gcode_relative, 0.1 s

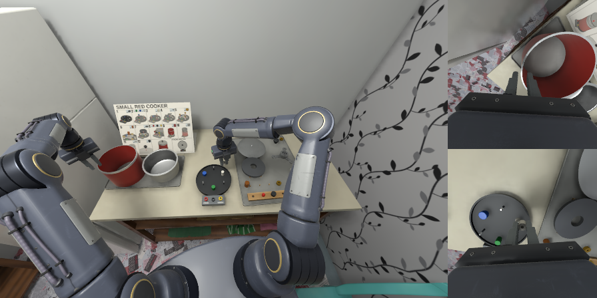R 502 -137 895, 0 0 -100, 11 -99 0, 16. L 578 438 966, -1 0 -100, 55 -83 0, 18. Base. Head -14 47. Camera 51 -19 1505, 66 -17 -74, -25 -97 0

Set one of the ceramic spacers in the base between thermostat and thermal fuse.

T1 G91 G1 X5.9 Y15.0 Z-3.3 A0.1 B0.0 C2.2 S0.1
T2 G91 G1 X0.0 Y0.4 Z-0.1
